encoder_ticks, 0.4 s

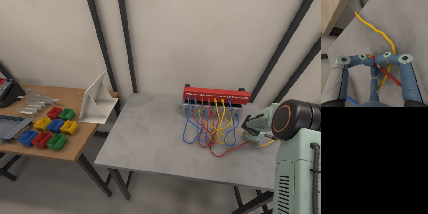R joints 16 50 87 -74 25 -72, 618 -291 889, 33 -53 -78, -41 66 -63, 11, tips 0 -10 129, 13 3 132, -14 7 133. Torso joints 305. Base. Camera 53 222 1565, 75 11 -66, 14 -99 0
2228,2616,3035,1211,2329,1232,11,0,-10,129,13,3,132,-14,7,133,305,0,0,2048

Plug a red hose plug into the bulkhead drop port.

2228,2609,3036,1224,2331,1218,0,0,-12,132,9,6,131,-10,6,131,305,0,0,2048
